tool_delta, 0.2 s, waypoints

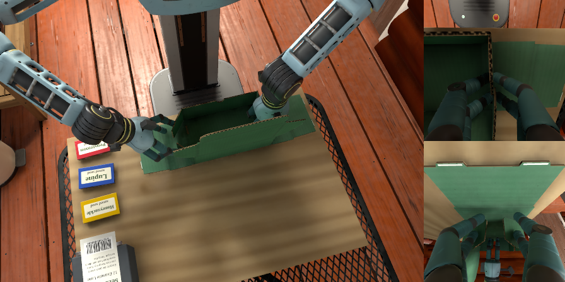R -108 775 338, 62 77 16, -26 0 97, 47, tips 19 -23 130, 19 41 136, -19 43 136, -19 -39 136. L 148 793 401, 0 100 5, 97 -1 24, 0, tips 19 3 131, 19 -10 130, -19 -7 128, -19 7 128. Base. Camera 1560, 0 92 40, 100 0 0

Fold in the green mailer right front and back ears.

R500499500500501501501t500496501i500495499m500483500r500511499 L500499510502500499500t502490496i500517492m500512494r500488494 B500501500
